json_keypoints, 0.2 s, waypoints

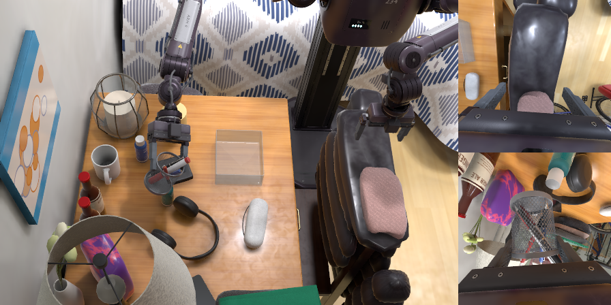R 595 -600 225, 93 2 -38, -19 88 -43, 78. L 512 -20 286, 0 0 -100, 0 100 0, 110. Camera 1339 -518 1478, -54 6 -84, 1 100 6
{"right": {"points": [483.6, -602.0, 270.7, 604.0, -643.3, 246.4, 585.4, -556.7, 204.4]}, "left": {"points": [512.2, -20.4, 406.2, 512.2, 44.8, 286.3, 512.0, -85.2, 286.1]}}

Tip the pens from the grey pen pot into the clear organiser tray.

{"right": {"points": [476.0, -586.4, 268.3, 599.4, -611.1, 245.8, 573.8, -540.3, 200.1]}, "left": {"points": [512.3, -20.6, 406.2, 512.2, 44.6, 286.3, 512.1, -85.4, 286.0]}}
